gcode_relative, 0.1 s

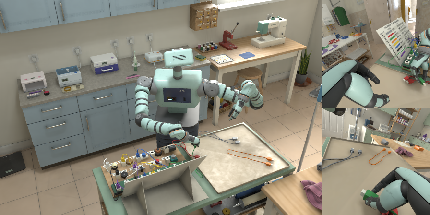R 490 140 68, -42 11 -90, 22 98 2, 2, tips 14 28 104, 13 49 106, 6 38 53. L 429 333 243, 0 -50 -86, -100 0 0, 16, tips 13 -19 105, 12 -59 105, 5 -36 62. Base. Camera 1986 127 1320, -83 -11 -55, -11 99 -2

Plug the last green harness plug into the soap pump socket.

T1 G91 G1 X0.1 Y0.4 Z-10.2 A0.3 B0.2 C-0.3 S0.0
T1 M100 (thumb) 0.0 -6.1 3.0
T1 M100 (index) -1.0 5.9 2.9
T2 G91 G1 X0.0 Y0.0 Z0.0 A0.0 B0.0 C0.0 S16.0
